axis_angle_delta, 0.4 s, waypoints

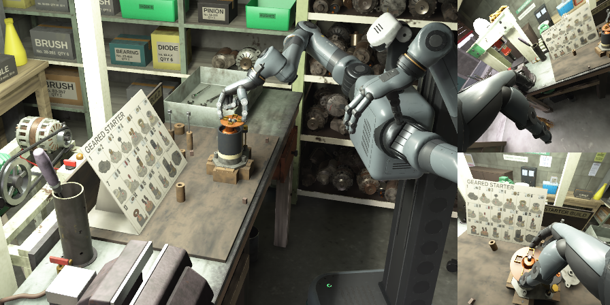R 535 -102 1021, 19 46 -87, 88 -47 -6, 43, tips 16 0 124, 26 74 125, 6 45 63, -13 42 57. L 250 422 1249, 0 1 -100, -100 0 0, 96, tips 17 13 122, 29 -106 123, 6 -107 125, -18 -107 121. Base. Camera 677 1584 1848, -7 -87 -49, -100 8 -1

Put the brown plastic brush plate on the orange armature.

right position: 0.9 -0.3 0.1; rotation: 0.81 0.45 0.38 2.7; gripper: 2.8; thumb: 0.1 1.3 0.1; index: -0.1 -1.2 -0.3; middle: 0.0 0.0 0.0; ring: 0.0 -0.1 0.1
left position: 0.0 0.0 0.0
base: 0.0 0.0 0.0
